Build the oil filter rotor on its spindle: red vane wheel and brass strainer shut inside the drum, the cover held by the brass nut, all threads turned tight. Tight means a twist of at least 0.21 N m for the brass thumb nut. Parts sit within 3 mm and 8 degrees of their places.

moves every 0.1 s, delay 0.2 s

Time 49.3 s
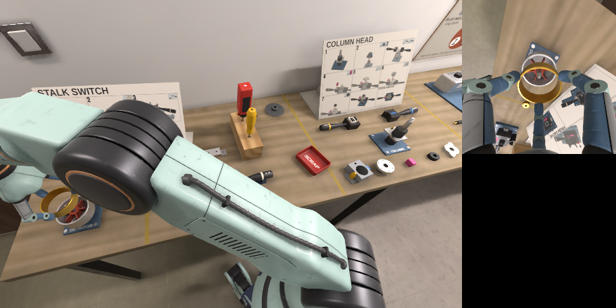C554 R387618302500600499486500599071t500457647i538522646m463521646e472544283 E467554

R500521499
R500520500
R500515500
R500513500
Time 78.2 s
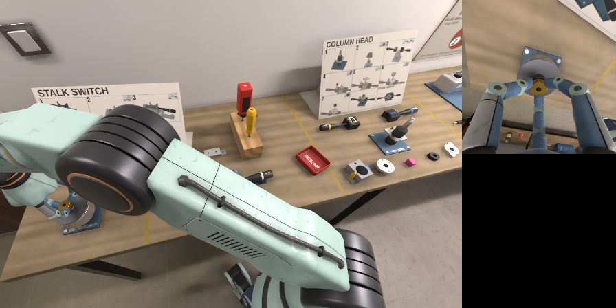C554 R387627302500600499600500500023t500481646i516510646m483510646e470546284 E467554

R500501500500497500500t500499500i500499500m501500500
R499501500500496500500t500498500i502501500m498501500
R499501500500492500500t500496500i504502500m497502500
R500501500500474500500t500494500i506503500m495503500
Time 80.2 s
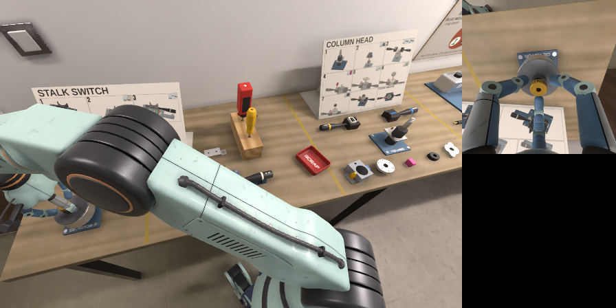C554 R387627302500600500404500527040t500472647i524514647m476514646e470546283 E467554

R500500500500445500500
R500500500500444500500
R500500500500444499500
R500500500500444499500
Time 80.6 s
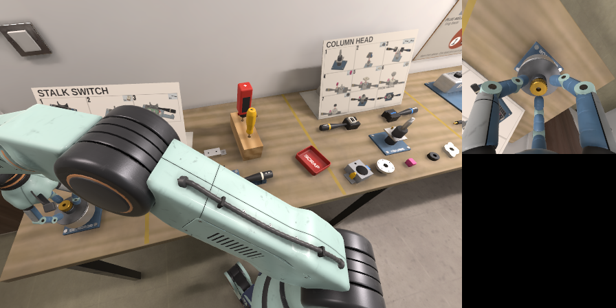C554 R387627302499600500415499447040t500472647i524514647m476514646e470546283 E467554

R500501500500445500500
R500500500500444500500
R500500500500445500500
R500500500500444500500
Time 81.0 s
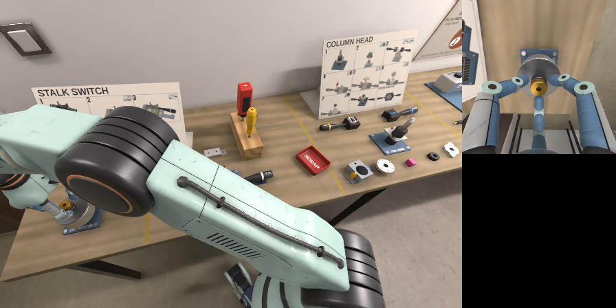C554 R387628302500600500483500401040t500472647i524514647m476514646e470546283 E467554

R500500500500445500500
R500500500500444500500
R500500500500449500500
R500500500500468500500
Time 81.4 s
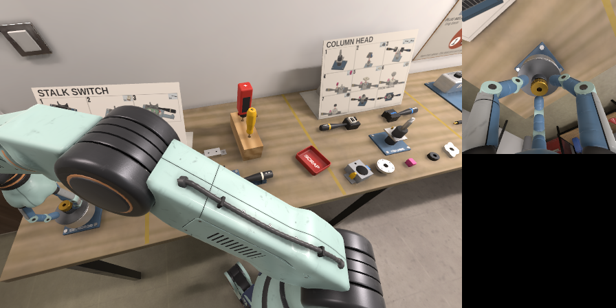C554 R387628302500600500561500421040t500472647i524514647m476514646e470546283 E467554

hold
hold
R500500500500500500500
hold
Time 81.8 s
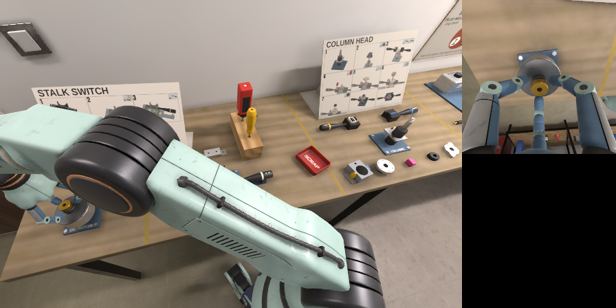C554 R387628302500600500591500459040t500472647i524514647m476514646e470546283 E467554

hold
Rt500506500i495497500m504498501
hold
Rt500506500i495497500m504498500
Rt500506500i495497500m505497500
Rt500506500i495497500m506497500
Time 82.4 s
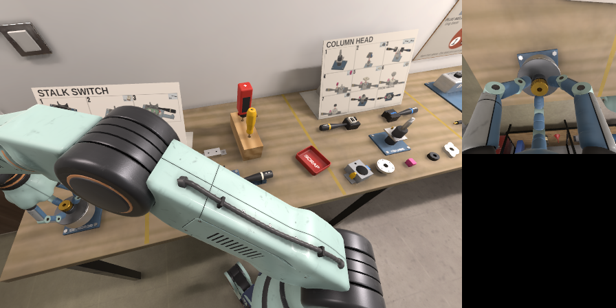C554 R387628302500600500591500459032t500477647i520512647m479513647e470546283 E467554

Rt500506500i497498500m505497500
Rt500501499i500499499m506497499
Rt500507497i491494496m508495496
Rt500512494i484490492m514492492
Rt500513494i483490492m514492492
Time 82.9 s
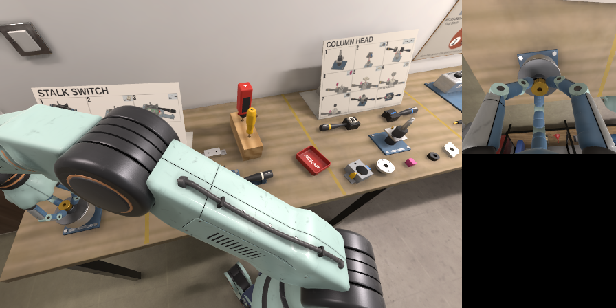C554 R387627302500600500591500459025t500481648i519511648m483510648e470546283 E467554

R500500500500504500500i484491492
R500500500500522500500
R500500500500541500500
R500500500500550500500
R500500499500551500500t500513494i483491491m515490492
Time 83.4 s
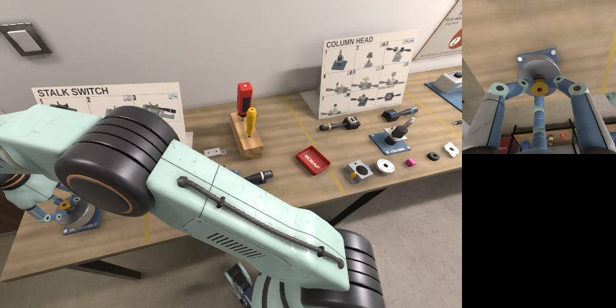C554 R387628302500600500585500447022t500482647i517510647m484510647e470546283 E467554

R500500499500552500500t500515493i481490489m516489490
R500499499500553500500t500517492i479489488m518488489
R500500499500553500500m518489489
R500500499500552500500
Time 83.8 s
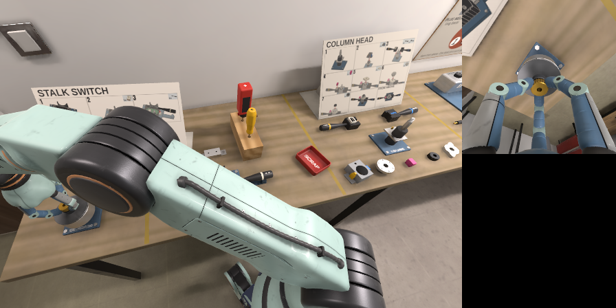C555 R387628302500600500525500403022t500482647i517510647m484510647e470546283 E467554

R500499499500552500500
R499499499500552500500
R499500499500553500500
R499500499500552501500
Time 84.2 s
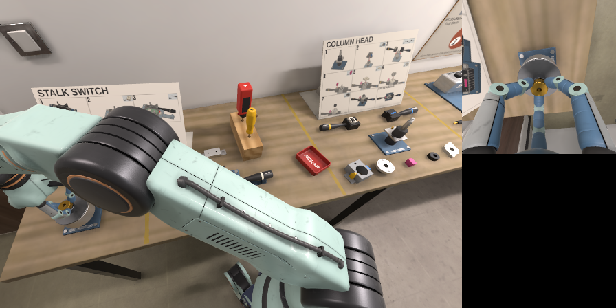C555 R387628302500600500450500413022t500482647i517510647m484509647e470546283 E467554

R499499499500551501500
R499499499500552500500
R499499499500553500500
R499499499500553501500
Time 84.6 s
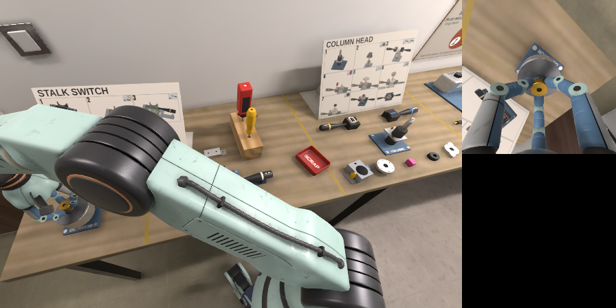C554 R387628302500600500403500474022t500482647i517510647m484509647e470546283 E467554

R499499499500551501500
R499499500500552500500i481488489
R499500500500552500500
R499500500500553500500
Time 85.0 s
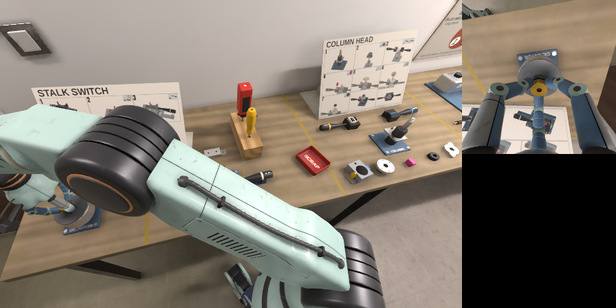C554 R387628302500600500413500550022t500482647i516510647m483509647e470546283 E467554

R499499500500552501500
R499499500500552501500
R499499500500552500500
R499500500500552500500
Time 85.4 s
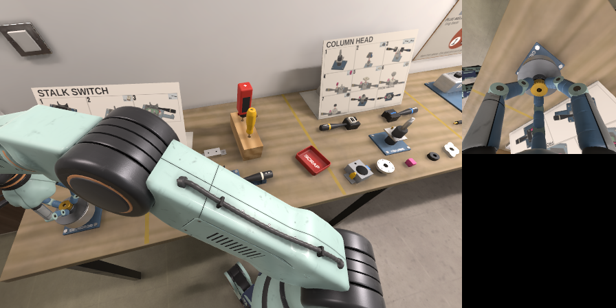C554 R387628302500600499474501597022t500482647i516510647m483509647e470546283 E467554

R499500500501552500500
R500499500501551500500
R500499500500553500500
R500500500500552500500
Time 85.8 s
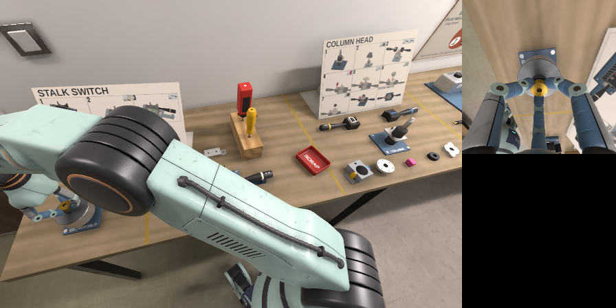C554 R387628302500600500557500582022t500482647i516510647m483509647e470546283 E467554

R500500500500553500500
R500499500500549500500
R500499500500530500500
R500500500500510500500
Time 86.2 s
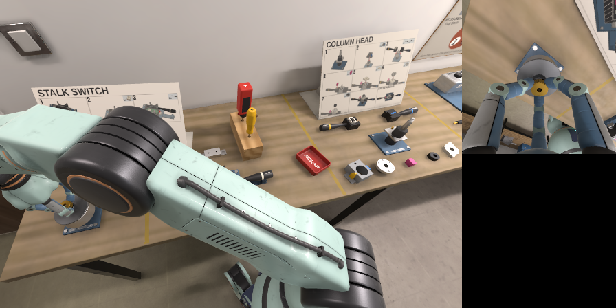C554 R387628302500600499596500527022t500482647i517510647m483510647e470546283 E467554

Rt500514493i484489491m517490491
Rt500512495i487491493m514492493
Rt500509496i490493495m511494495
R500499500500499500500t500503499i496497499m504498499
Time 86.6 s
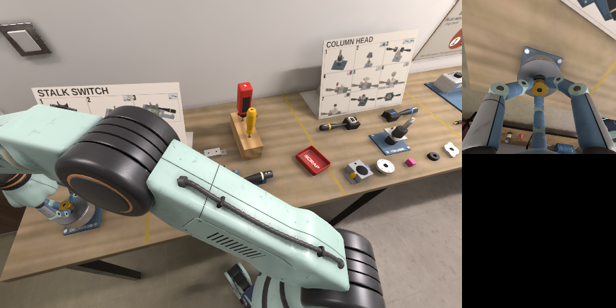C554 R387628302500600499600500500022t500482647i517510647m483510647e470546284 E467554

R500499500500498500500t500499500i501500500m499500500
R500500500500497500500t500497500i502501500m497501500
R500500500500492500500t500495499i504502499m496502499
R500500500500474500500t500493499i505503499m494504499
R500500500500456500500m496502500
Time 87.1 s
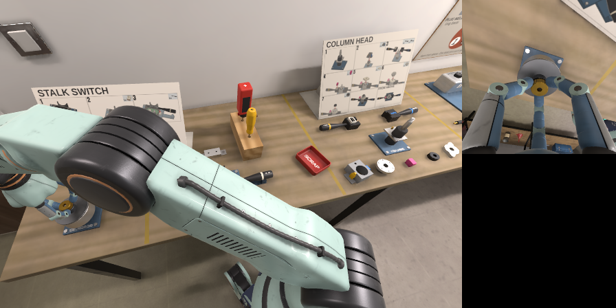C554 R387628302500600499600500503026t500480647i519511647m482510647e470546284 E467554

R500500500500447500500t500497500i502501500m498501500
R500500500500445500500
R500500500500444500500
R500500500500445500500
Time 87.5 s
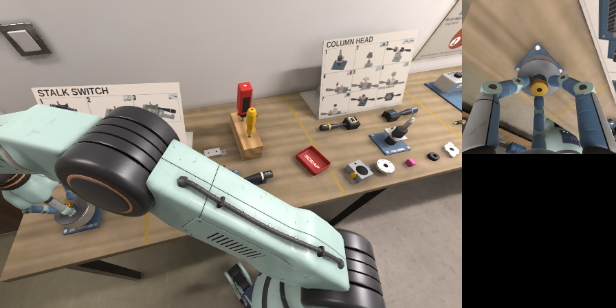C554 R387628302500600500583500555037t500473646i523514647m477513647e470546283 E467554

R500500500500444500500
R500500500500444500500
R500500500500445500500
R500500500500445500500
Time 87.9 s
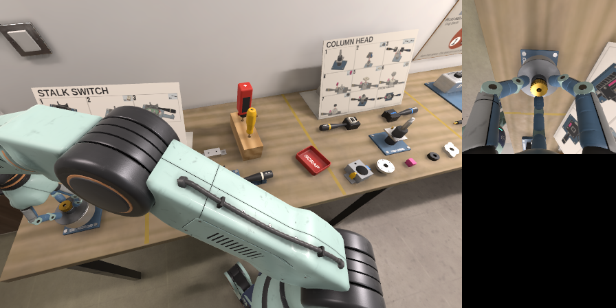C554 R387628302500600500514500599037t500473646i523513647m477513647e470546283 E467554

R500500500500445500500
R500500500500445499500
R500500500500444499500
R500500500500444500500
